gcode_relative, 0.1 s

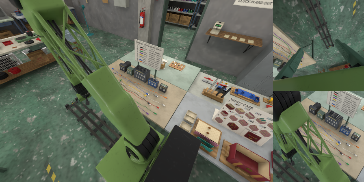R 615 -20 358, 27 -4 -96, 21 98 2, 104. Base. Camera -12 133 1062, 40 -52 -75, -79 -61 0

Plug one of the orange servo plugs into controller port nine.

G91 G1 X3.2 Y-0.7 Z-11.5 A0.2 B-0.4 C-0.1 S104.0
